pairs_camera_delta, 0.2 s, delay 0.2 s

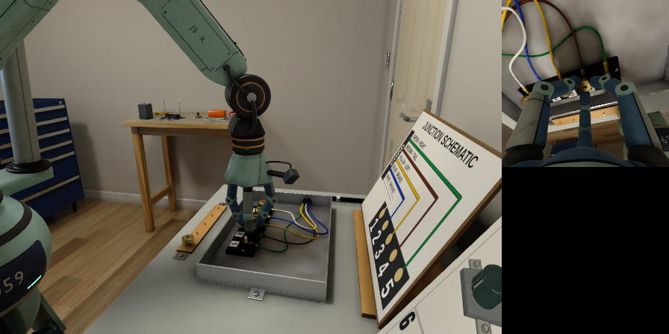R 0 112 638, 3 95 31, -90 16 -40, 17, tips 0 -17 147, 14 8 146, -15 8 146. Base. Camera 343, -3 -95 -31

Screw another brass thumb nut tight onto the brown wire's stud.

position x=-1 y=-1 z=+0 rotation rx=+0.0 ry=+0.9 rz=+0.3 grip=+2 thumb thumb_x=+0 thumb_y=-2 thumb_z=+0 index index_x=+2 index_y=+1 index_z=+0 middle middle_x=-1 middle_y=+1 middle_z=+0
